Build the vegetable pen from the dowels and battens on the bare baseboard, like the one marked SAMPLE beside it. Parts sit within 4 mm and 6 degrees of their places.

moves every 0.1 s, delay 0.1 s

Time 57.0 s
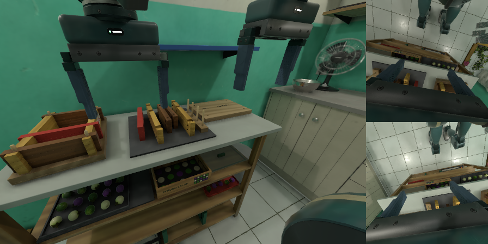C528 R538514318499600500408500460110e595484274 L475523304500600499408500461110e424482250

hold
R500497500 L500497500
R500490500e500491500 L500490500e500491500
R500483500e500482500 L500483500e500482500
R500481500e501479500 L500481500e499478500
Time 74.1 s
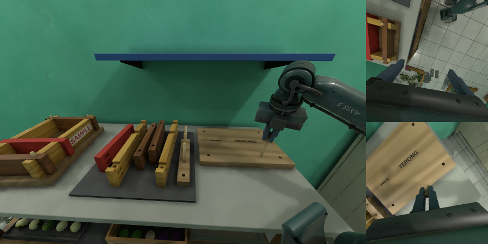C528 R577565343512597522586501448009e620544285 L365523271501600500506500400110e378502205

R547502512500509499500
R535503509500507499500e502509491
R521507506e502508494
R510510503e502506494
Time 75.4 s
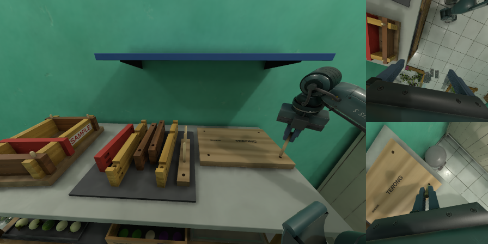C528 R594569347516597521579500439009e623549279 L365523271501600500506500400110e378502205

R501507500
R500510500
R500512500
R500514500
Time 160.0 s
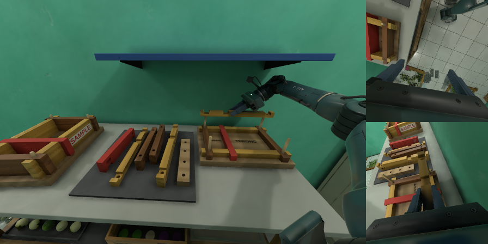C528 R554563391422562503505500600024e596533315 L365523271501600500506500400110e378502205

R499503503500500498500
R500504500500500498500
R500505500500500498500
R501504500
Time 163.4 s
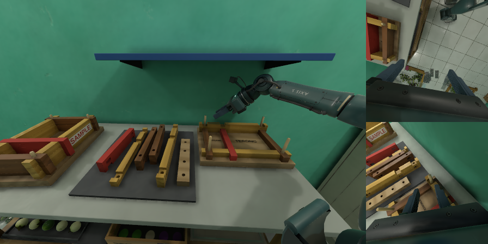C528 R531563384440571537553500585039e608528302 L365523271501600500506500400110e378502205

R464501483496525496500e484480511
R464501483496526496500e478482517
R462501482496527497500e468483524
R459501480495529498500e457477527
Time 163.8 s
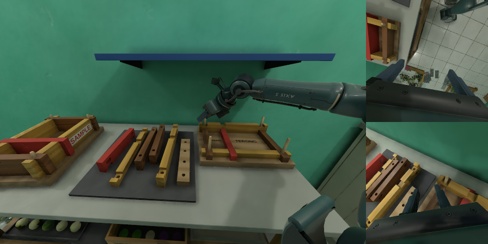C528 R515563376462576552580500560039e598520309 L365523271501600500506500400110e378502205

R456501478494531498500e442468526
R453501476493533498500e429465523
R457503477494530499500e429472516
R463506479495525500500
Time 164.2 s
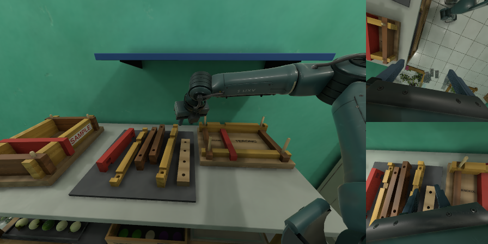C528 R495563365490582556598500518039e570507319 L365523271501600500506500400110e379502205

R473515485496519500500
R482525490497512500500
R491526495499506501500
R497519498500502501500
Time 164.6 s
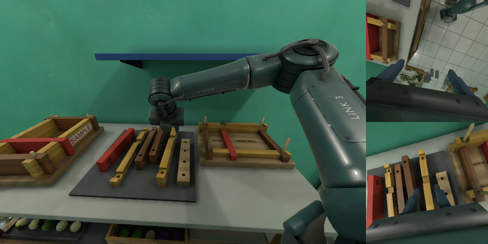C528 R484571359504585553600500493039e555507322 L365523271501600500506500400110e379502205

R500510499
hold
hold
R500500501
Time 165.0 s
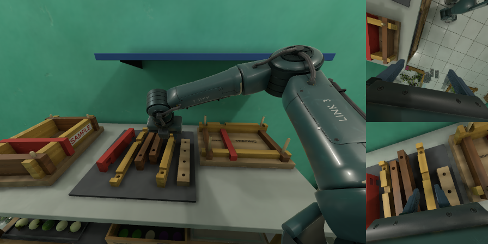C528 R484575359504585553600501492039e554508322 L365523271501600500506500400110e378502205

hold
hold
R500505500
R500511500
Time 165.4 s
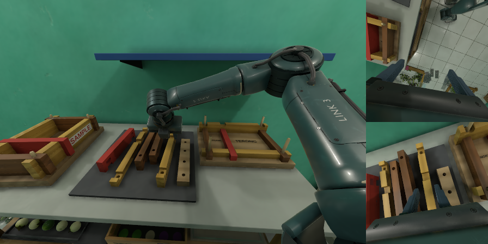C528 R484576359503585553600501492039e554508323 L365523271501600500506500400110e378502205

R499519500
R499522500500501500500
R500520500
R500513500500500500462
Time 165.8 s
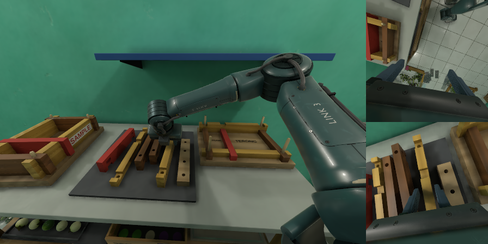C528 R484585359504585553600501491039e552512325 L365523271501600500506500400110e378502205

R500507500
R500502500
hold
hold
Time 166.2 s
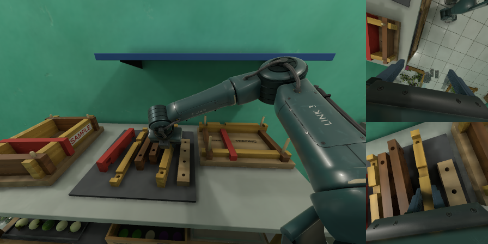C528 R484586359504585553600501492024e552513325 L365523271501600500506500400110e378502205

hold
R500499500
R500493500
R500485500e502491496
R500472500e504485493
R501460499e507483491
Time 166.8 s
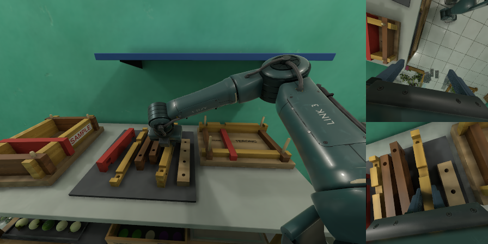C528 R484582359504585552600501492024e553509323 L365523271501600500506500400110e378502205

R507453498500498500500e515482489
R515455496500496500500e524484487
R528465493500493500500
R539479491500490499500
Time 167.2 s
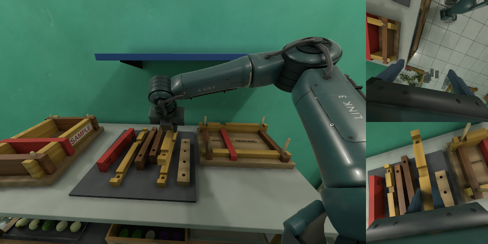C528 R488562358501585553600501496024e564503318 L365523271501600500506500400110e379502205

R549492490499488499500
R555500488499486500500
R558504487500485500500
R558505487500485500500e566539467
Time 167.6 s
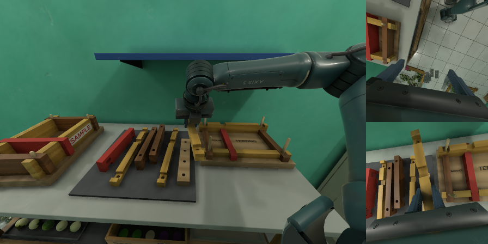C528 R511559353491585552599501516024e594513309 L365523271501600500506500400110e378502205

R557506486499486499500
R556505486500486499500
R550505489500487499500
R542504491499490499500
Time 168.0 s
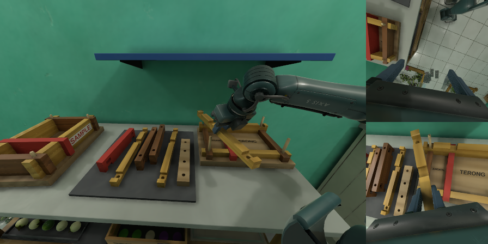C528 R535561348480585549593500537024e616536292 L365523271501600500506500400110e378502205

R529502494499493499500
R517501496500496500500
R508501498500498500500
hold
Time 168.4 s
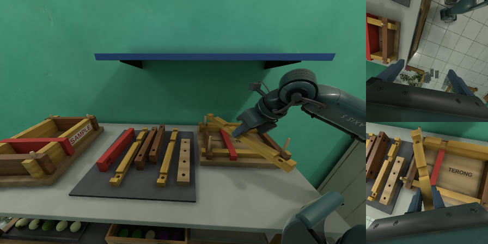C528 R547562345476585547589500545024e620546286 L365523271501600500506500400110e378502205

hold
hold
R501500500500497500500
R502500500500491500500
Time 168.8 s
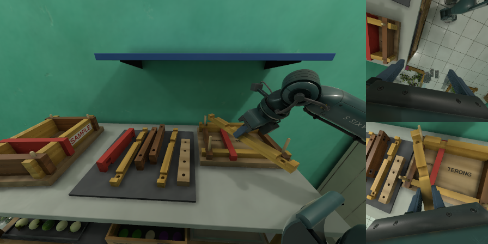C528 R547562345474585546587500549024e620546285 L365523271501600500506500400110e378502205

R504499499500484500500
R505499498500477500500
R506500497500471500500
R507500496500468500500e501510495
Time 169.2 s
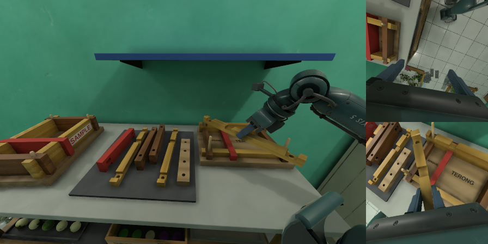C528 R550562344460585533563500578024e621551282 L365523271501600500506500400110e378502205

R508500495500467500500e499507500
R509499496501467500500
R509500496500469500500
R508500496500473500500
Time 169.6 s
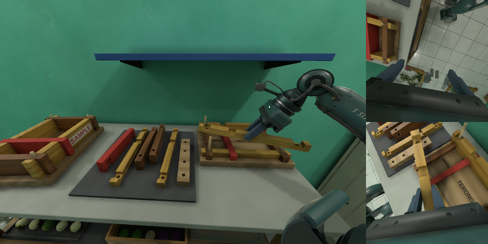C528 R553562342449585513525500597024e621552282 L365523271501600500506500400110e378502205

R505500497500481500500
R503499498500489500500
R502500499500495500500
R501500500501498500500
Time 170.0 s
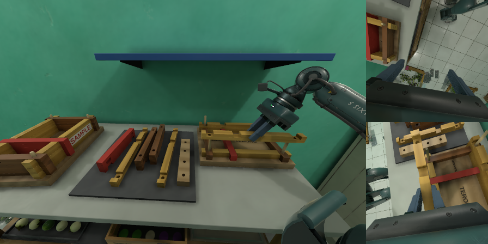C528 R555562341447585503506500600024e621549284 L365523271501600500506500400110e378502205

R500500500
R500500500500500500500
hold
hold
R502500506
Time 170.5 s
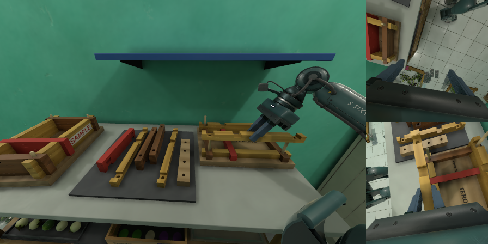C528 R555562341447585503505500600024e621549284 L365523271501600500506500400110e378502205

R505501511
R506502513
R506502513
R503501508500500499500
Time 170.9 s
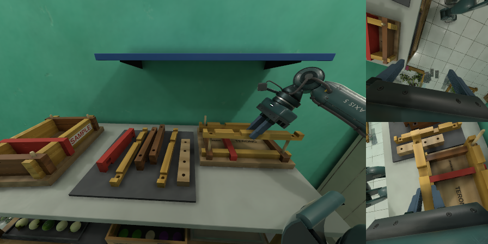C528 R557563347447585503505500600024e620547285 L365523271501600500506500400110e378502205

R500502503500500498500
R499503500500500497500
R500504499
R501504500
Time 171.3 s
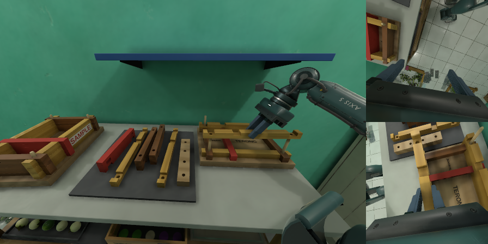C528 R557565347450587502505500600024e620546286 L365523271501600500506500400110e378502205

R502503500
R501503500500500502500
R501505500500500503500
hold
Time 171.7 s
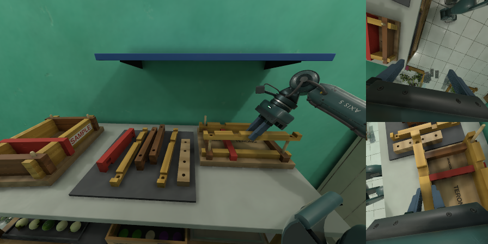C528 R558566347448585502505500600024e620547285 L365523271501600500506500400110e378502205

hold
hold
R500507500
R500515500
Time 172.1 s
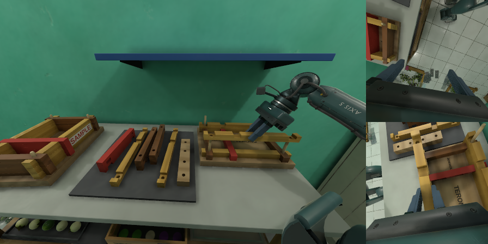C528 R558568347448585502505500600024e620548285 L365523271501600500506500400110e378502205

R499525500
R499531500
R500527500
R501518500500500500513
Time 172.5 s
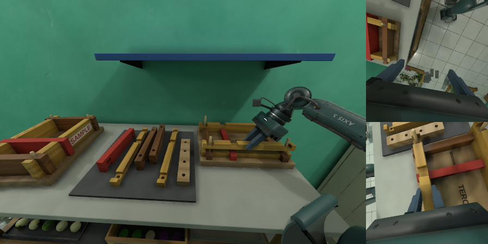C528 R557579347448585502505500600024e621551282 L365523271501600500506500400110e378502205

R500509500
hold
hold
hold
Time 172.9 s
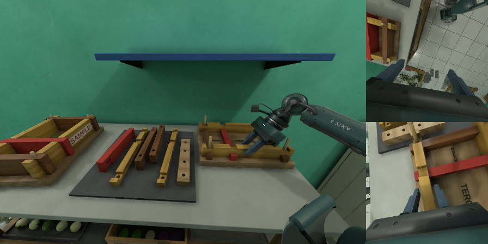C528 R557582347448585502505500600037e621551282 L365523271501600500506500400110e378502205

hold
R500493500500500500491
R500484500
R498471500500501500500
R495462501500503500500
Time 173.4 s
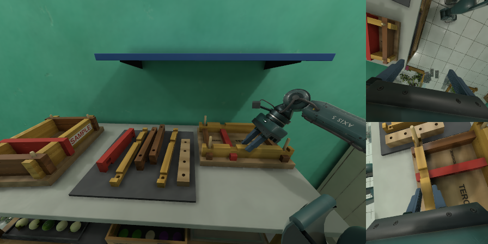C528 R557575347448585503505500600028e621549283 L365523271501600500506500400110e378502205

R486462503500507500500
R475469505500511500500
R461482507500517500500
R450493510500523500500
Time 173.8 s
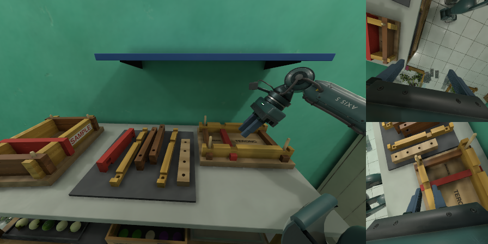C528 R546562350449585512522500598028e618542289 L365523271501600500506500400110e378502205

R443498512500526500500
R440500513500528500500e477461528
R439501512500529500500e468453531
R440500512501529500500e457451533
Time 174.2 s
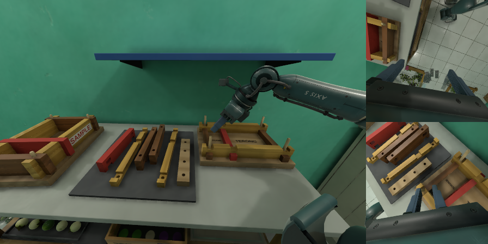C528 R520561355458585531559500581028e608525301 L365523271501600500506500400110e378502205

R440501512500528500500e445451533
R440500513500528501500
R440500512501529501500
R440500512501529500500
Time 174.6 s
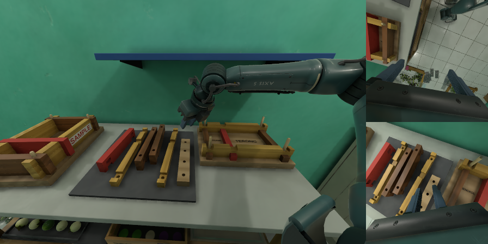C528 R494561359474585545587500549028e580506314 L365523271501600500506500400110e378502205

R441500512501528500500
R442501510501528500500
R449505508501525500500
R457512507500520501500e435505499
